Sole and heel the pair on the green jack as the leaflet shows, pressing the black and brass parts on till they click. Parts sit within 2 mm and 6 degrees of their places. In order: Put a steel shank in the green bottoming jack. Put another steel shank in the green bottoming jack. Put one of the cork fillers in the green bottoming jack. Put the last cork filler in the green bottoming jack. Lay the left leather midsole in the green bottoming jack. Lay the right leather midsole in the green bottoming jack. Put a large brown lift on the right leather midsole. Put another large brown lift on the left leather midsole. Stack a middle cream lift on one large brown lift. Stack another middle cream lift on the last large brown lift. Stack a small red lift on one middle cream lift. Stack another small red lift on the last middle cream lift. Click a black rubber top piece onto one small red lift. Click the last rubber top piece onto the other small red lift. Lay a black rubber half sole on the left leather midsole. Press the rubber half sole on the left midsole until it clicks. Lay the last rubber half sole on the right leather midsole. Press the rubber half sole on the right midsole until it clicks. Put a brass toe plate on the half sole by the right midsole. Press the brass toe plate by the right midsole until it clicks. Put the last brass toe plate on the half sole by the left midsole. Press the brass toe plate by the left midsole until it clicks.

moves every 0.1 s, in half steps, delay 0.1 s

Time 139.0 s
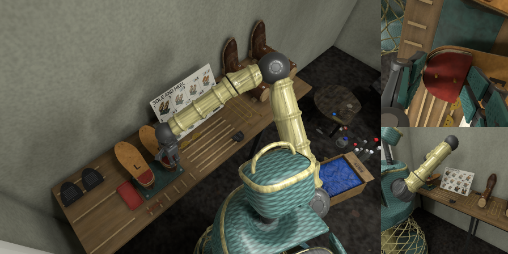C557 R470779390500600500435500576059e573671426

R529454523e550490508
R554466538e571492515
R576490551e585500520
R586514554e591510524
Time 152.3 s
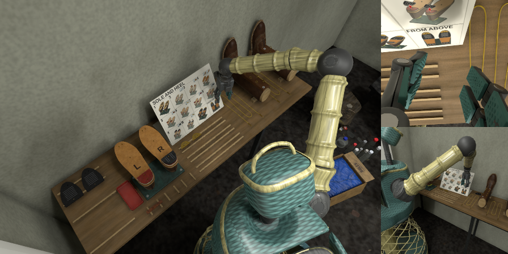C557 R542787490499600500595501530058e629672431

R545512576500540500500e499518514
R536516583502540500500e489522518
R524520585502538500500e477528525
R508526588500538500500e459536532
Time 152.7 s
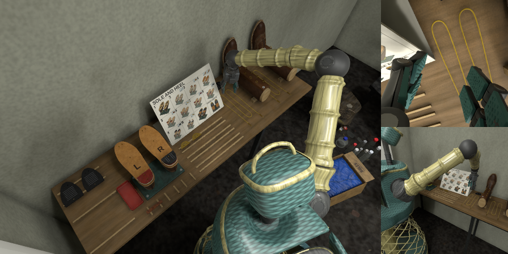C557 R551790508500600500600500501058e629676434

R492534588500538500500e445544536
R478540587502538498500e436550539
R469542583502538498500
R463544574502538500500
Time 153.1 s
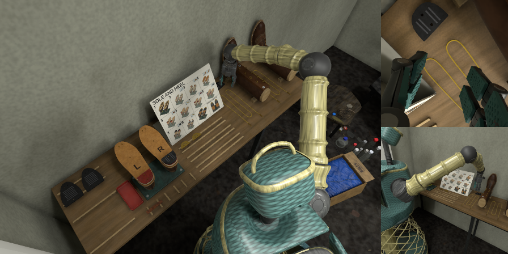C557 R549799529500600499595499468058e615689444

R463548566502538500500
R466550555502538500500
R470552543502536500500
R479548527502530502500e467546517
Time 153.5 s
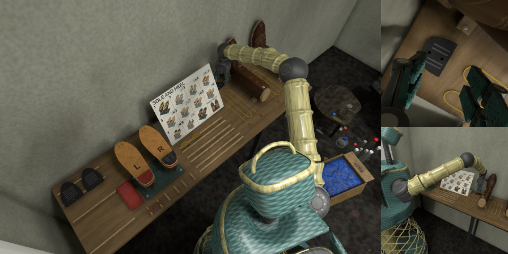C557 R543808540500600499584499446058e603699448

R487542515502526502500e480532511
R494532506502518500500e488520507
R496522502502508500500
R498510500
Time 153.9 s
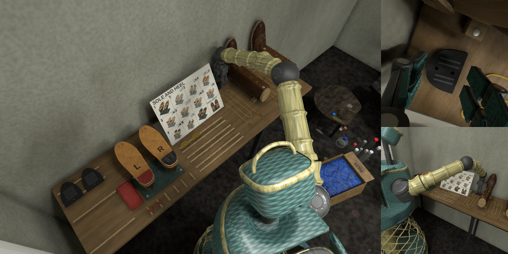C557 R541817544500600500574500433058e597707451

hold
R500500498500500500500
hold
hold
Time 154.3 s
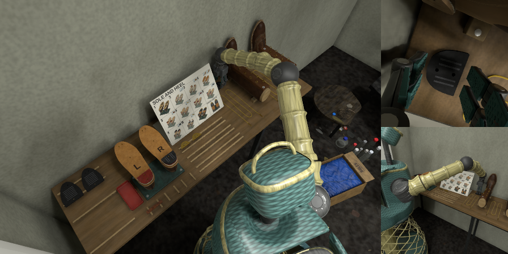C557 R541817544500600500574500432058e597707452

hold
R500510498
R500520498
R498524498
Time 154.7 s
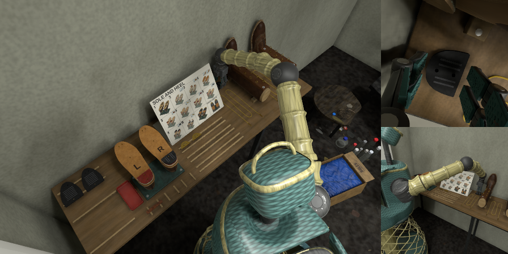C557 R541819543500600500574500432058e597708452

R498516500
R500508500
R500502498
hold
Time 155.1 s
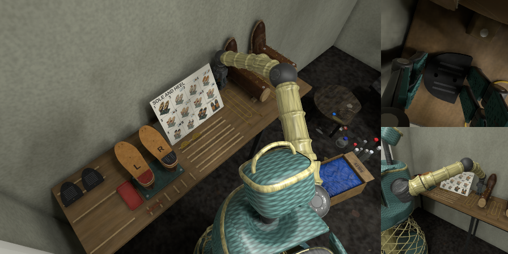C557 R541822544500600500574500432058e597710452

R500500500500500500485
hold
hold
hold
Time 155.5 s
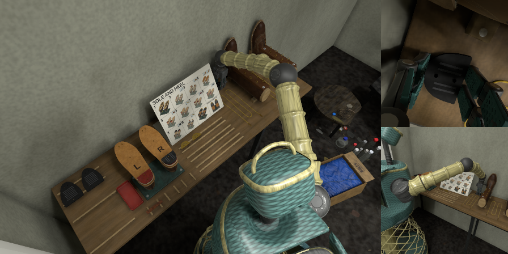C557 R541822543500600500574500432048e597710452

hold
hold
R498488498
R498476498500496500500
R502464496500484500500
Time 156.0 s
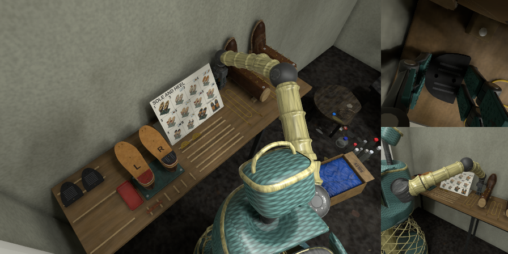C557 R540821543500600500574500433048e597709452

R506458490500474500500
R509454482500468500500
R515452471500466500500e541460486
R520452457500464500500e553454482
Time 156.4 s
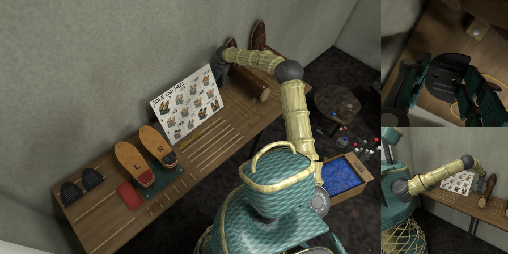C557 R542812541500600500586500449048e601703450

R528452447500462500500e559446475
R535454432500464498500e567440469
R537454420498464498500
R528456415498464500500
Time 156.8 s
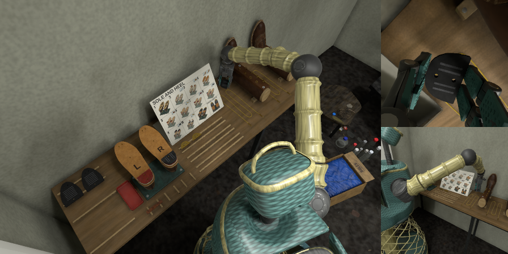C557 R549801526500600501597500477048e617688443

R516460413498464500500
R500466412498464498500e545458466
R486470412498464498500
R474472413498462500500
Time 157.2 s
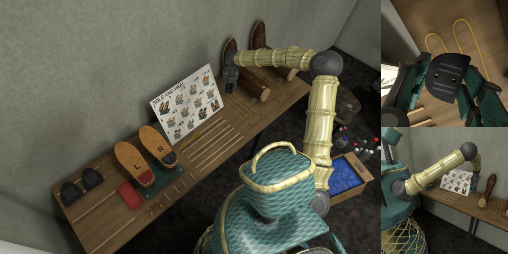C557 R550793507500600501600500504048e627678435

R466472413498462500500
R462474414500464500500e509474478
R458474414500464500500e507476480
R460474414498464500500e505478482
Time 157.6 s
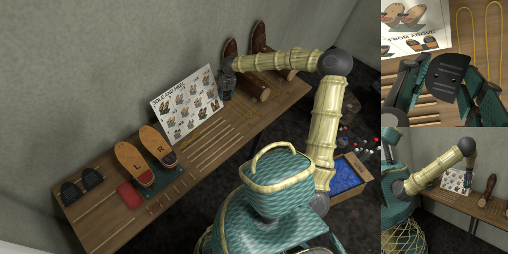C557 R543788489500600501595500532048e630671430

R462472416498464498500e503478484
R462472416498464498500e503480484
R462470416498464500500e503482484
R464472417498464500500e503484484
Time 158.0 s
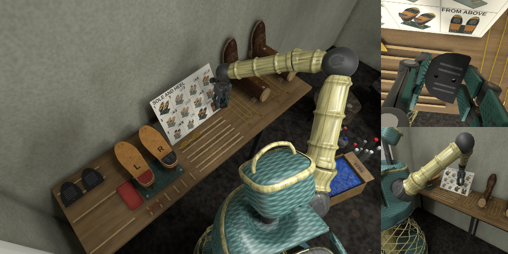C557 R535781470500600500583500556048e630666426

R466472417500462500500e499484484
R464470417500462500500e497484486
R464470417498464500500
R465472421498466500500
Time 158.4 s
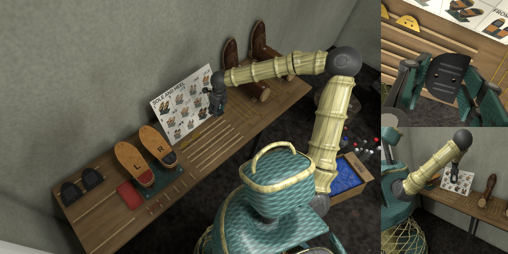C557 R528776455500600501566499575048e630663423

R467476425498466500500
R471478435498470500500
R478482449498478500500e496496498
R484488465500484500500e498500500
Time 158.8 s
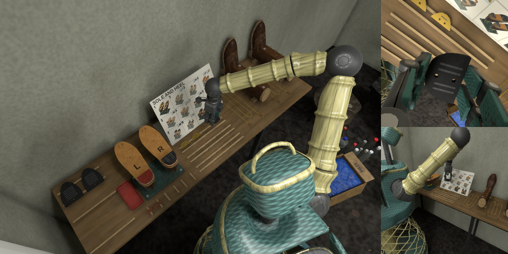C557 R521770439500600500546500589048e627660420

R491492478500490500500
R493496488
R498498496
hold
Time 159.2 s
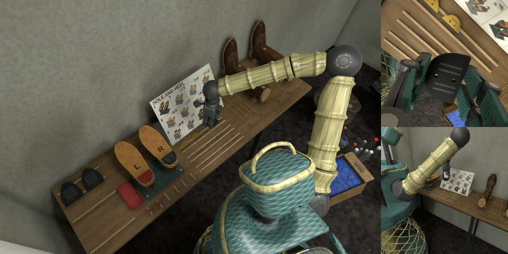C557 R520769436500600500542500591048e627660420

hold
B500500501
B500500507
B500500518
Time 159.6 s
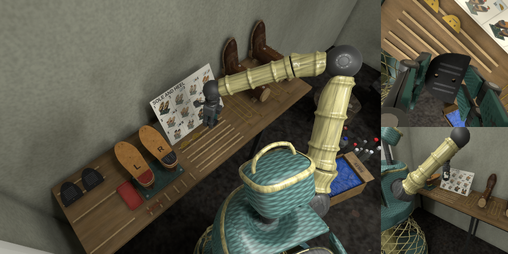C557 R519769435500600500541500591048e626660420

R498500500500498500500 B500500531
R496500498 B500500543
R496500498 B500500554
R496500498 B500500563
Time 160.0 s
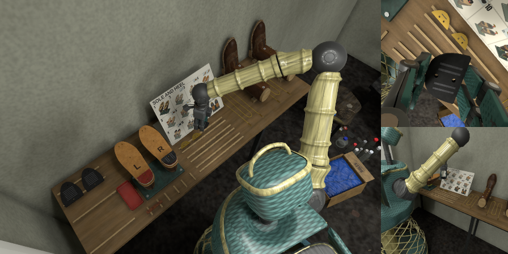C557 R505769430500600500531500595048e616660425

B500500569
B500500574
R498500498 B500500577
B500500577
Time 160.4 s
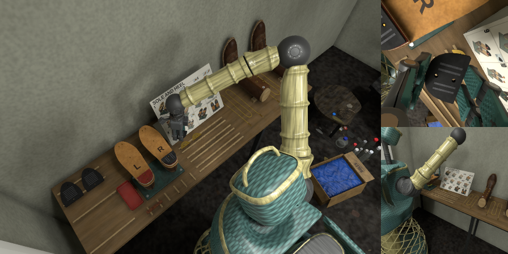C557 R474769413500600500507500600048e579660434

B500500574
B500500569
B500500562
R502498500 B500500553
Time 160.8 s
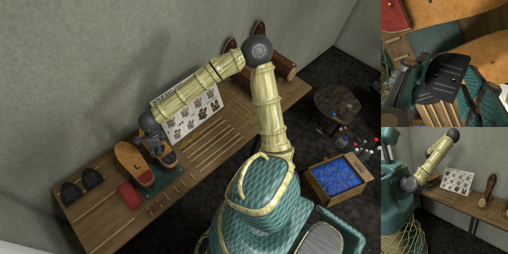C557 R451769392500600500487500599048e550660435

B500500543
R502500502 B500500531
R502500502 B500500518
hold
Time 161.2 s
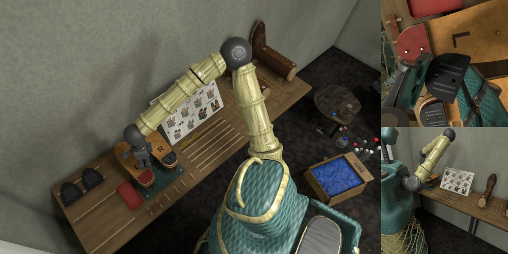C557 R442769380500600500477500597048e536660433

R502498502
hold
hold
hold
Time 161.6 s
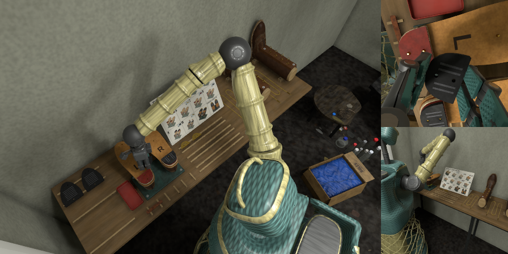C557 R442769380500600500477500597047e536660433

R500498494500496500500
R501496488500490500500
R501496478500484500500
R503494470500478500500
R502494462500472500500
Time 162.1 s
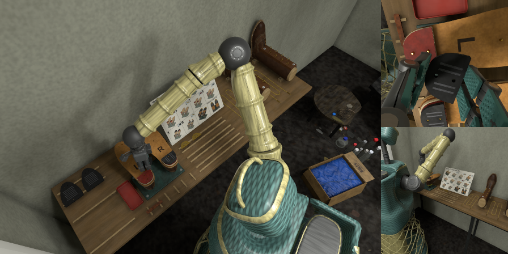C557 R442769377500600500468500595047e535660432

R502496460500468500500
R502506462500466500500e478514503
R501516468500468500500e476518507
R501528478498474500500e476520507
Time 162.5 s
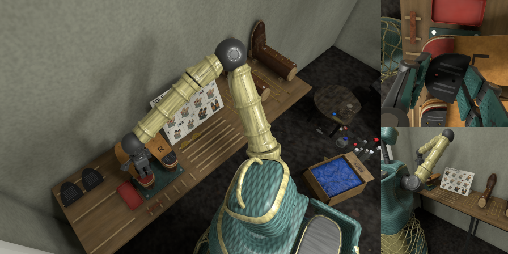C557 R442769369500600500447500585047e531662432

R499534488498480500500e478518507
R500530496500488500500e484516507
R500522498500494500500
hold
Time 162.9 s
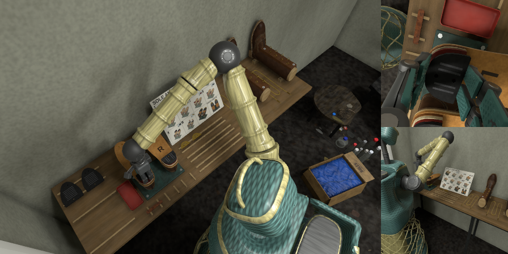C557 R442776367500600500436500577048e527665434

R502502500
R502500500
hold
hold
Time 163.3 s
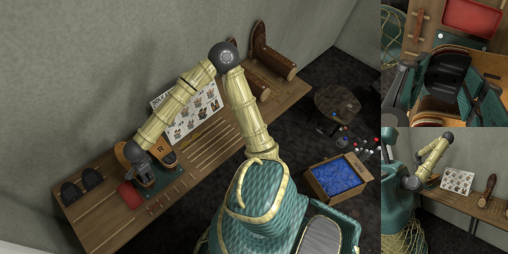C557 R443776367500600500436500577050e527665434

R500506500
R500510500
R500512500
R500510498
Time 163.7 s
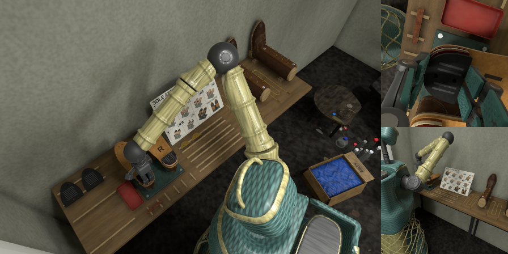C557 R443778367500600500436500577051e526666434

R500508498
R500508500
R500506500500500500490
hold
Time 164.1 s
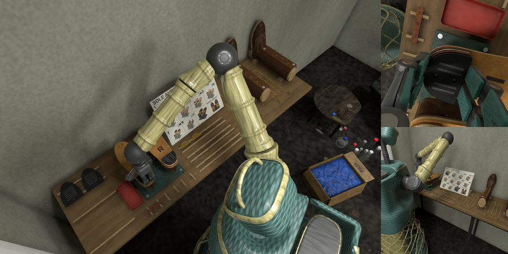C557 R442780367500600500436500577051e525666433

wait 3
R500512500
R500520500
R500528500
R500534500
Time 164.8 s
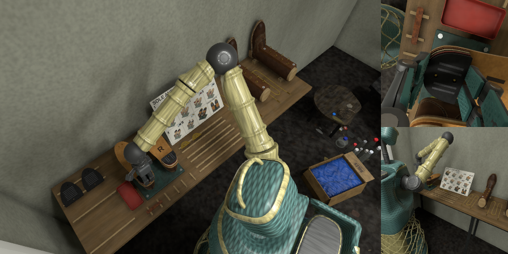C557 R442780367500600500436500577051e525666433

R500536500
hold
R500524500e490514510
R500512500e496512510
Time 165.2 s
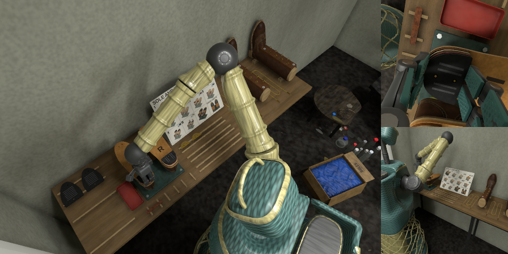C557 R442780367499600501436499577051e525665432

R500502500
R500494500
hold
hold
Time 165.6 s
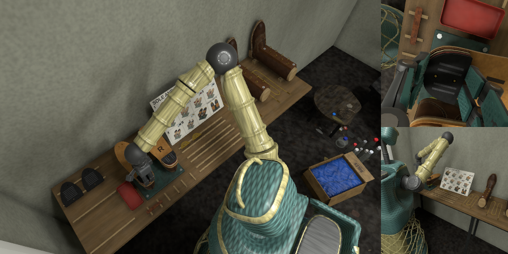C557 R442780367499600501436499577051e525666433

R500496500498500498510
R500500500498500498507
hold
R500500500
R500486500500498500500
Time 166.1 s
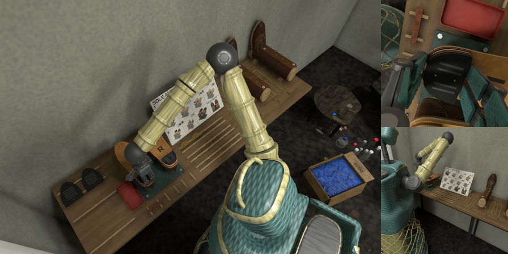C557 R442780367500600500436500577058e525666434

R496474498500496500540
R480466495500486500540
R460468494500476500540e478514501
R431484489500468500540e452526496
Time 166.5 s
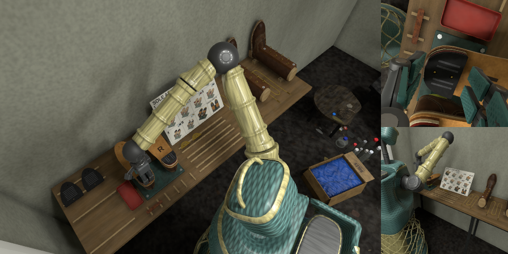C557 R440774367500600500430500572080e524666434

R413502486500464500500e431534487
R405516484500464500500e421542483
R405522486500464500500e421546481
R407526490500464502500e425548481
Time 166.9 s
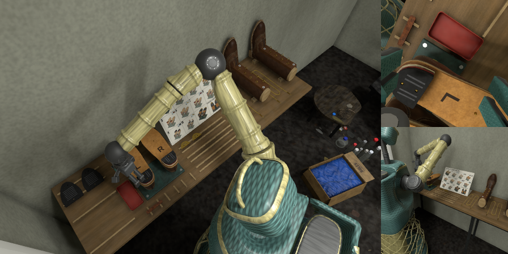C557 R424774364501600500416501554109e513672431

R410530492500464502500e429550481
R412534492500464502500e431552481
R414538492502464502500e433554479
R414540492500464504500e435556477
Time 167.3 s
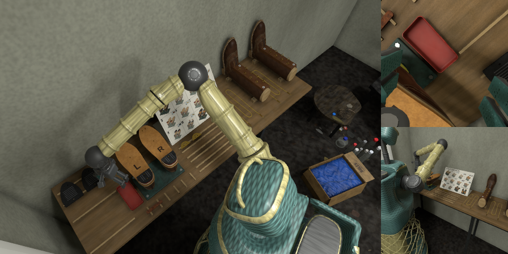C557 R402781362501600500403501526109e493686426

R416540494500464504500e439558477
R416542496500464502500e441560474
R418544495500464502500e441562470
R416544496500464502500e445560466
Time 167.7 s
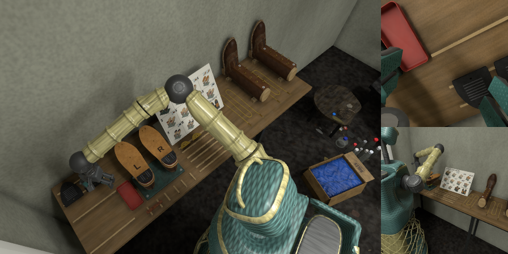C557 R386789361501600500400501502109e483696422

R416542494502464504500e444562462
R416542492502462504500
R414544492500462502500
R412544492500464502500
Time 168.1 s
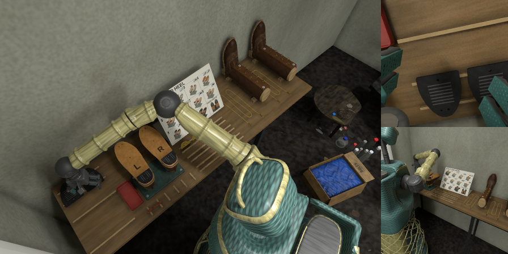C557 R368798360501600500403501475109e470710413

R412544492500466504500
R418544491502466504500e451570434
R426546491502466504500e457572436
R446548492502472502500
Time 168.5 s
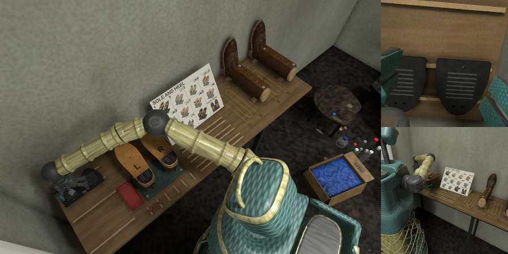C557 R347809358501600500415501447109e457729396

R466546495500478502500
R484536499500486504500
R494526500502492504500
R498512498
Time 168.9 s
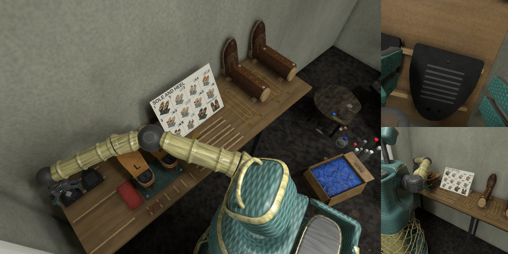C557 R341817357501600499423500436109e454736391

hold
R500498500500500500500
hold
R500502502
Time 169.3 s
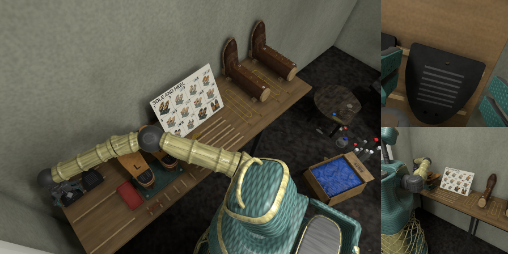C557 R341818357500600500424500435109e454737391

R500510502
R498520500
R498522500
R500518500
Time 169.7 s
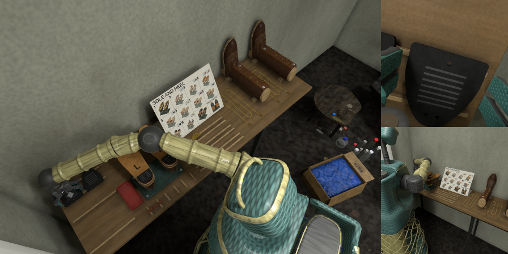C557 R340821357500600500424500435109e453739390

R502510500
hold
R500500500
R500500500500500500485
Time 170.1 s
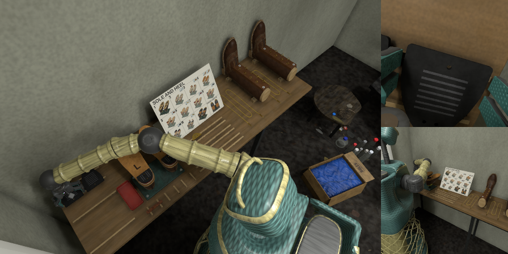C557 R341823357500600500424500435109e453739390

hold
hold
hold
hold
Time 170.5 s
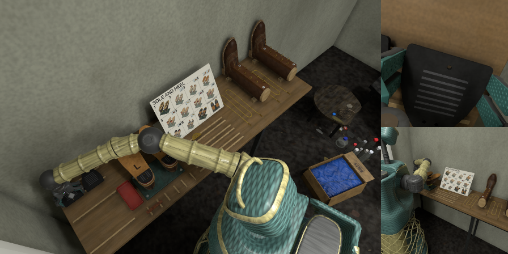C557 R341823357500600500424500435103e453739390

hold
hold
hold
R500500498
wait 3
R500484500
R504466502e502488510
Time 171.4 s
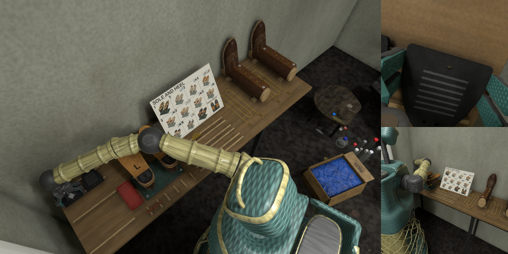C557 R341823357500600500424500435103e453739390

R518442509
R535428519
R557424532
R578432539
